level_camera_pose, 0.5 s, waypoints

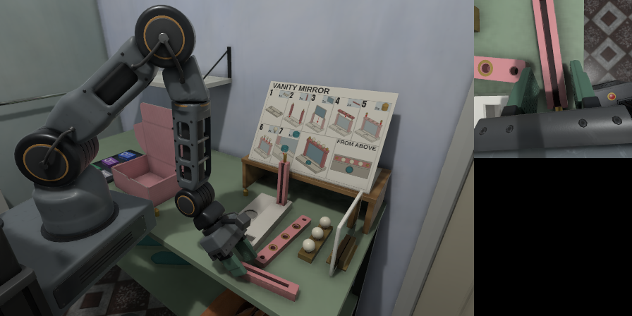R 8 485 464, 59 74 -33, -49 0 -87, 43. Base. Camera 523, -1 42 91, 100 1 0
R502621366559574467451500413043 B500500500

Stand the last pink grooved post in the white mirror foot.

R502625366559574467451500413043
